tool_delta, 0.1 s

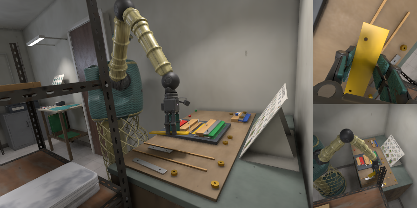R 46 277 731, -7 98 -18, -36 -19 -91, 50. Camera 404, -2 19 98, 99 12 0

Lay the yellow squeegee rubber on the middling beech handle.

R514439488506504469490
